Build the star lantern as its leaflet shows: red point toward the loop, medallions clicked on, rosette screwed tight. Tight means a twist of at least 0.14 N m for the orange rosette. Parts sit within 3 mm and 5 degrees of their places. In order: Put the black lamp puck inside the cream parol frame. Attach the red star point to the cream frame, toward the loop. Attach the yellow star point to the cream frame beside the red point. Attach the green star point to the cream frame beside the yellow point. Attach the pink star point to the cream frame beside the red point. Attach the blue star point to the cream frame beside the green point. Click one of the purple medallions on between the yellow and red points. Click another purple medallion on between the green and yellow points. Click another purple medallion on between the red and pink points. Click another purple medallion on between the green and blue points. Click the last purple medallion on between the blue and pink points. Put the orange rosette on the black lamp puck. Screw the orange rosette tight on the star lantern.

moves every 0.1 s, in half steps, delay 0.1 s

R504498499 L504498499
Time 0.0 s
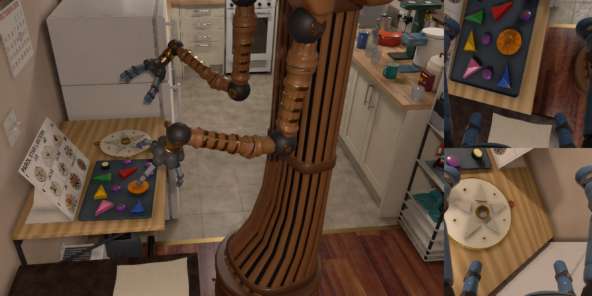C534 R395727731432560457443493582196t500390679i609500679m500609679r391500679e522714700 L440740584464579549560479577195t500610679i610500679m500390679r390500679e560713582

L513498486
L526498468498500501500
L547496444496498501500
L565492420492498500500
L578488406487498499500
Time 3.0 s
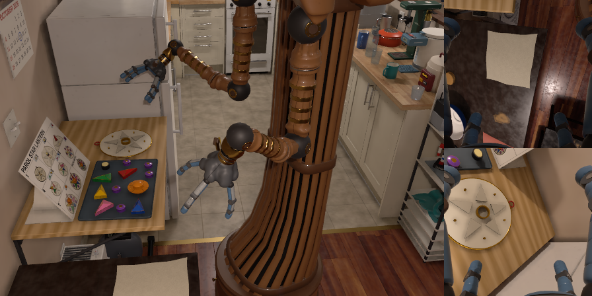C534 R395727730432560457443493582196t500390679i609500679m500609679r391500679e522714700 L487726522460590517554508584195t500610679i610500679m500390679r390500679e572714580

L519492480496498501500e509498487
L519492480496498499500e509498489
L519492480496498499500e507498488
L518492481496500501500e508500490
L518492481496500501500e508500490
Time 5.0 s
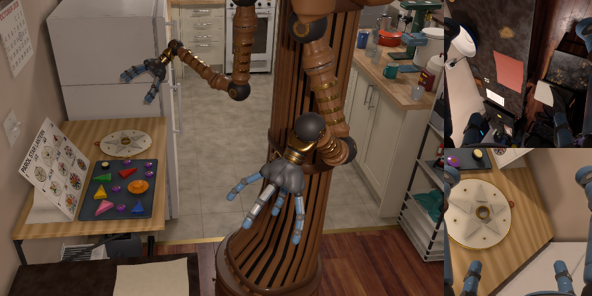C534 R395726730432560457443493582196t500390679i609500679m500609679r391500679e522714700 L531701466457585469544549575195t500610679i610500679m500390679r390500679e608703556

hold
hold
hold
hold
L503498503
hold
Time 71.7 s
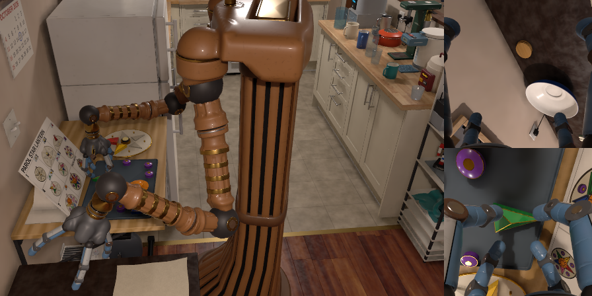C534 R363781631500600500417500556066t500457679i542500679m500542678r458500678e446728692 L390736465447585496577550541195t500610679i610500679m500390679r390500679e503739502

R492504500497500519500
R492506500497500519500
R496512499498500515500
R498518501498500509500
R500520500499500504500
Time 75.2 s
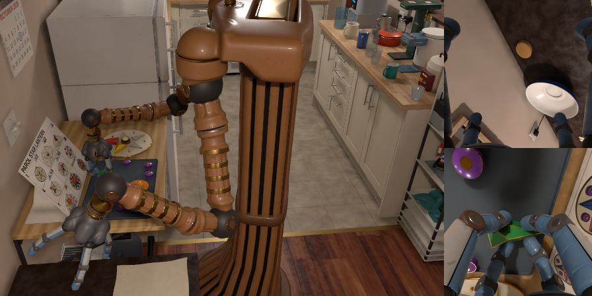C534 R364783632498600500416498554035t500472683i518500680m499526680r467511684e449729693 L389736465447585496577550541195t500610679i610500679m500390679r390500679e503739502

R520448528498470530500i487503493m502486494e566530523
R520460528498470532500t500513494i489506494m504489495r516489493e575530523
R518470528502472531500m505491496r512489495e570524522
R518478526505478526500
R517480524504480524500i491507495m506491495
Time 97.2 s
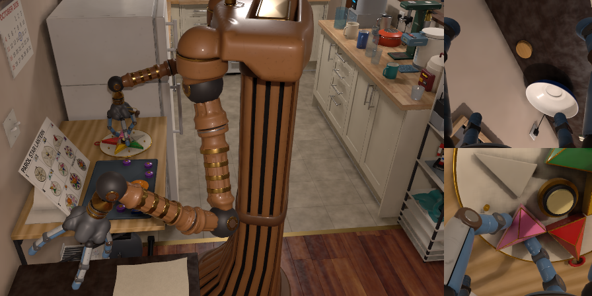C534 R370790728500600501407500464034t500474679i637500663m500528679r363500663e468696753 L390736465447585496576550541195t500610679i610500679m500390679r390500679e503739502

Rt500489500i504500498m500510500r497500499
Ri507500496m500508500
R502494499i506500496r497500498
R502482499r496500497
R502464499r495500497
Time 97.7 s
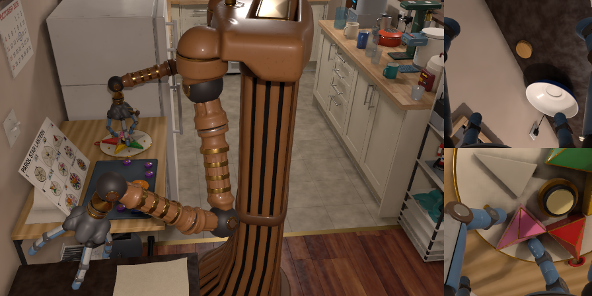C534 R370790728500600501407500464054t500463679i644500659m500536678r359500661e469696753 L390736465447585496576550541195t500610679i610500679m500390679r390500679e503739502

R502444499i501500499e496474516
R502430499i501500499e495466520
R502428501
R502438499
R502458499
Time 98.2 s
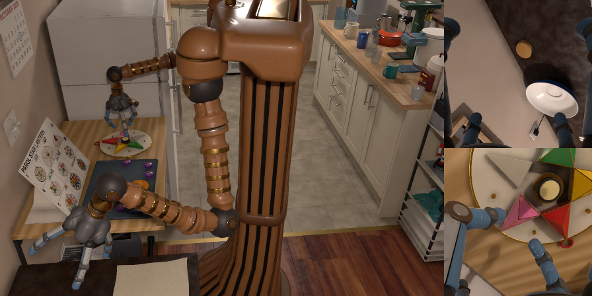C534 R370775728499600501407500464055t500463679i645500658m500537679r354500658e469690757 L390736465447585496576550541195t500610679i610500679m500390679r390500679e503739502

R500476500
hold
R502496499
hold
hold
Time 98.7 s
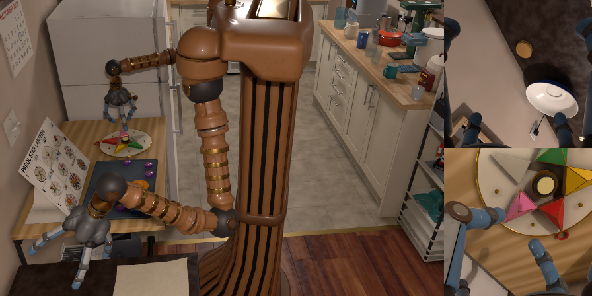C534 R370769728500600501407500464055t500463679i646500657m500537679r354500658e469688758 L390736465447585496576550541195t500610679i610500679m500390679r390500679e503739502

Rr500500499
Rt500499500m500501500
Rt500489503i495500504m500511503r504500503
Rt500468507i484500512m500534507r515500511
Rt500443504i472500518m500555504r527500518
Rt500442498i469500517m500556498r531500518
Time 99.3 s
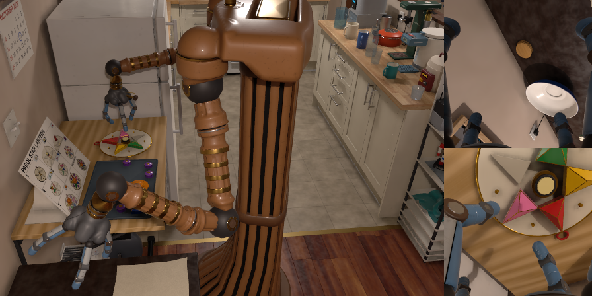C534 R370769728500600501407500464094t500443684i637500664m500556684r363500664e469688758 L390736465447585496576550541195t500610679i610500679m500390679r390500679e503739502

Rt500459493m500544493
Rt500482495i488500505
Rt500492498m500511497r505500502
Rt500497499
Rr501500500
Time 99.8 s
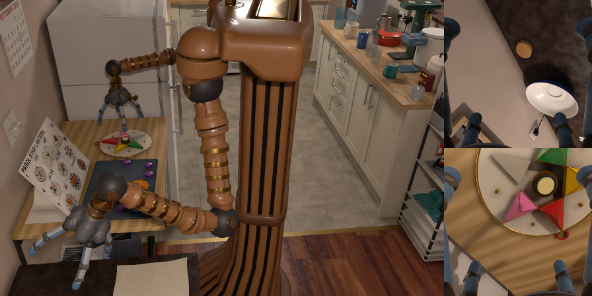C534 R370769728500600501407500464196t500390679i610500678m500609679r390500679e469688758 L390736465447585496576550541195t500610679i610500679m500390679r390500679e503739502

R503498495t500506500i496500500m500497500r503500500
R510492476501498504500t500512500i491500500m500491500r508500500
R518486454505496511500t500512500i488500500m500488500r512500500
R530484428511494526500t500509500i488500500m500489500r511500500e541516507
R539482406515492539500t500506500i488500500m500489500r511500500
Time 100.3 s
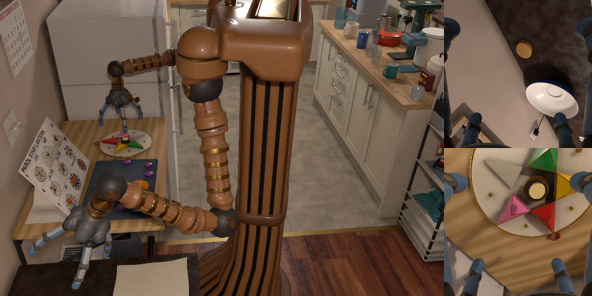C534 R371767721493600504407495462178t500402679i599500679m500599679r400500679e471689758 L390736465447585496577550541195t500610679i610500679m500390679r390500679e503739502

R546482394513490548500t500505500i488500500m500489500r511500500
R546484388509488549500t500505500i488500500m500489500r511500500
R545488384506488544500t500506500i488500500m500489500r511500500
R544492380502488537500t500507500i488500500m500488500r511500500
R543494378497486526500t500508500i488500500m500488500r511500500e523544471
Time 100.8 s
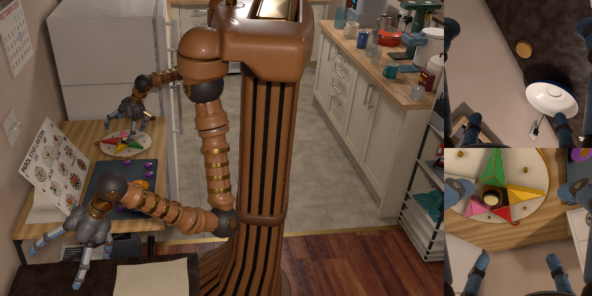C534 R382763691452587510421463452153t500411679i581500679m500583679r416500679e490701756 L390736465447585496576550541195t500610679i610500679m500390679r390500679e503739502

R541494379492486515500t500508500i488500500m500488500r511500500e503536472
R541496379489486505500t500509500i488500500m500488500r511500500
R541498377489486499500t500509500i488500500m500488500r512500500
R541500379489484497500t500509500i488500500m500488500r512500500
R541502379488484495500t500509500i488500500m500488500r512500500
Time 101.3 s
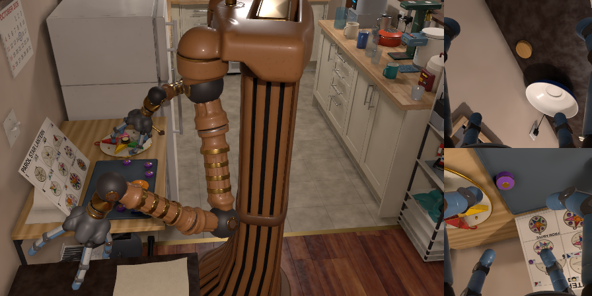C534 R392762657444583497431452446122t500424679i564500679m500565679r433500679e489712747 L390736465447585496577550541195t500610679i610500679m500390679r390500679e503739502

R541504379486484495500t500511500i488500500m500488500r512500500
R541506377487484497500t500512500i488500500m500488500r513500500
R541510379489484497500t500512500i495500500m500489500r513500500
R541514379490484494500t500512500i495500500m500495500r506500500
R538518380493482489500t500513500i497500500m500496500r505500500
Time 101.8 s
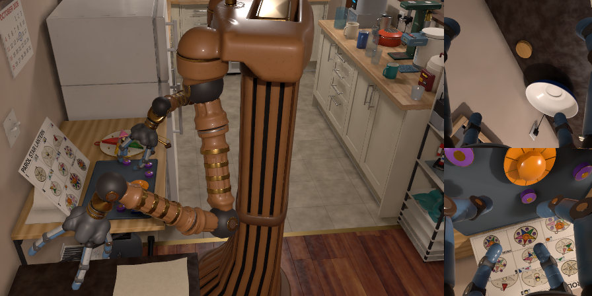C534 R403764623449584480438448441088t500441679i549500679m500549679r451500679e480723732 L390736465447585496576550541195t500610679i610500679m500390679r390500679e503739502

R535522385497484482500t500502499m500498499r503500499e467548403
R527522408506486478500t500504499i491500498m500490498r510500498e471548394
R519520433513490474500t500503500i499500500m500499500r501500500e471540394
R514518444515490473500e480538387
R512518453516492475500t500504500e491534391
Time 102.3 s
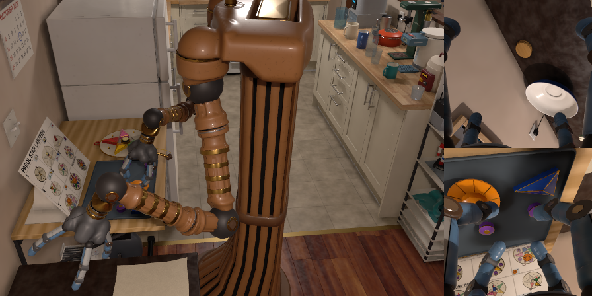C534 R410770597470593479437464431073t500451679i543500678m500543678r457500678e471736706 L390736464447585496576550541195t500610679i610500679m500390679r390500679e503739502

R512518468515494479500t500503500e486520412
R508518477516494481500e470502438
R505518480516496481500e445486457
R505518480516496481500e428472470
R502522483514494484500e426468481
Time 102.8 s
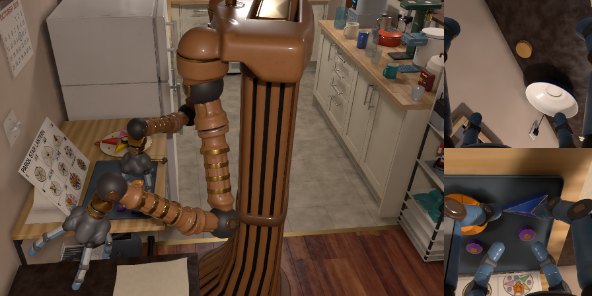C534 R413776588491599493436489424072t500454679i546500679m500546679r454500679e463739684 L390736465447585496576550541195t500610679i610500679m500390679r390500679e503739502

R501530487511494487500e446474484
R502524493506496492500
hold
hold
hold
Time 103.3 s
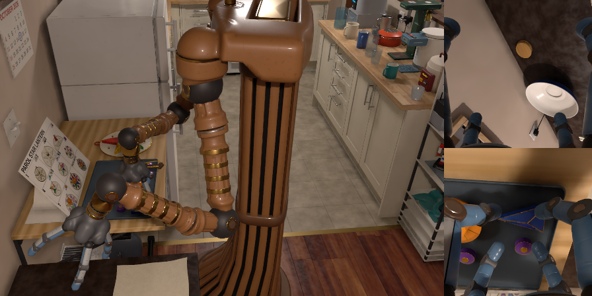C534 R413781586500600501438500421072t500454679i546500679m500546679r454500679e452734680 L390736465447585496576550541195t500610679i610500679m500390679r390500679e503739502

hold
hold
R501500502
R501500504
R503500503
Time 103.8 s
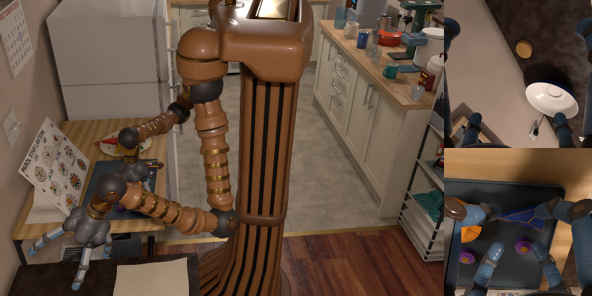C534 R413781586500600500438500421072t500454679i546500679m500546679r454500679e452734680 L390736465447585496577550541195t500610679i610500679m500390679r390500679e503739502

hold
hold
R503510503
R503520503
R504528501
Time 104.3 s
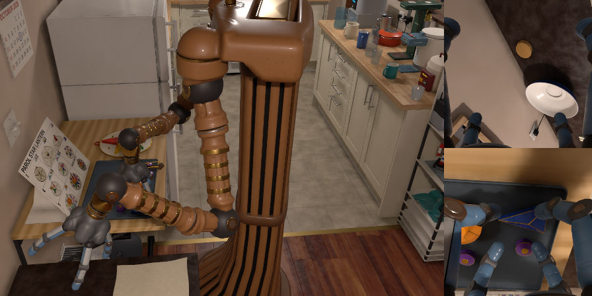C534 R413784586500600500438500421072t500454679i546500679m500546679r454500679e453734680 L390736465447585496577550541195t500610679i610500679m500390679r390500679e503739502

R504530501
R502528501
R502524501
R502516501
R503508503
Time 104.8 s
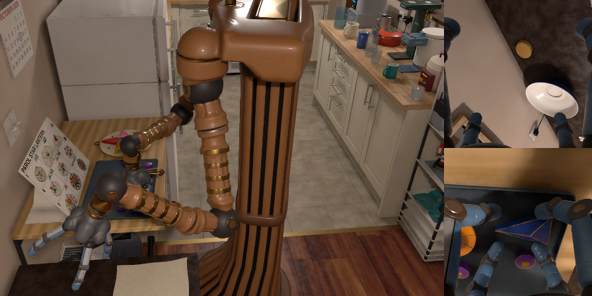C534 R413791586500600500438500421072t500454679i546500679m500546679r454500679e455736680 L390736465447585496577550541195t500610679i610500679m500390679r390500679e503739502

hold
hold
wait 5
R502498501t500506500i495500500m500494500r506500500
Rt500511500i489500500m500489500r512500500
Rt500512500i488500500m500488500r513500500
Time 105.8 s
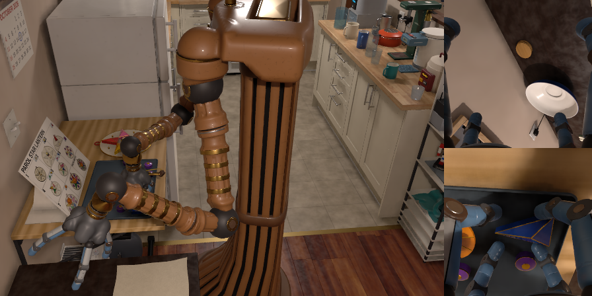C534 R413791586500600500438500421063t500460679i543500679m500542679r459500679e456736681 L390736465447585496576550541195t500610679i610500679m500390679r390500679e503739502

Rt500512500i487500500m500487500r513500500
Rt500512500i485502499m502485499r513500500
Rt500512500i484503499m503484499r513500500
Rt500512500i482504498m504482498r514500500
Rt500506500i480505497m505481497r507500499
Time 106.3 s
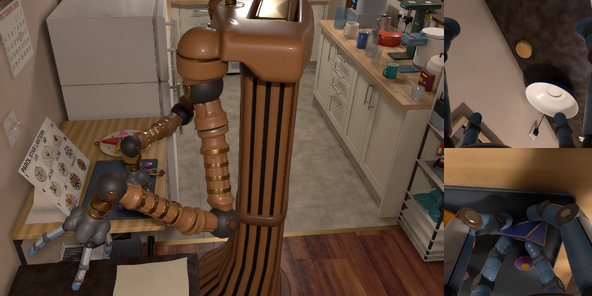C534 R413791586500600500438500421039t500476680i535495683m495534683r476500681e456736681 L390736465447585496576550541195t500610679i610500679m500390679r390500679e503739502

Rt500502498i488505495m506488495r505500497
Rt500505496i485506492m506484492r509498494
R501504504t500508494i482507489m506480488r514498491
Rm506481490
Rt500508496i486507493m506485493r510496495
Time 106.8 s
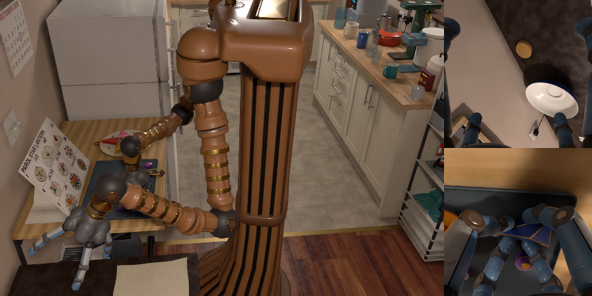C534 R413791586500600500438500421028t500480678i527494679m494527679r481503677e456736681 L390736465447585496577550541195t500610679i610500679m500390679r390500679e503739502

Ri489507495m507490496r507494497
Ri491506497m506493498
Rr505493498
hold
hold
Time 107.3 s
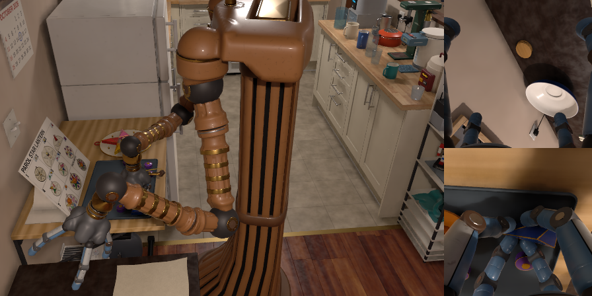C534 R413791586500600500438500421022t500482677i524495678m494523678r484502676e456736681 L390736465447585496576550541195t500610679i610500679m500390679r390500679e503739502

R502486501t500506497r506493497
R503462503
R501434518497504503500e489494513
R498412540492512508500e491488544
R495414557489516513500e484474579
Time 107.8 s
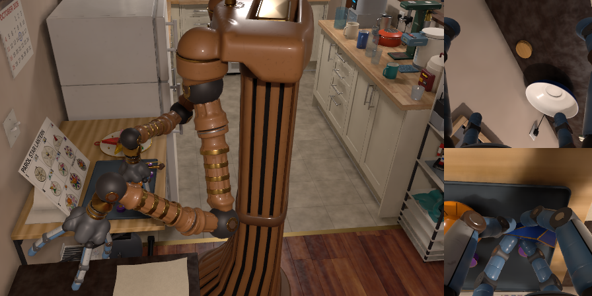C534 R413778590496600497435495424022t500482677i524495678m494523678r484501676e454735685 L390736464447585496577550541195t500610679i610500679m500390679r390500679e503739502

R496436568486516518500e484462600
R497454571486514518500e487456611
R495462574486514518500e488444615
R494466583489516520500t500507496m506494497r507493496e496434621
R494468593491518519500e526446617
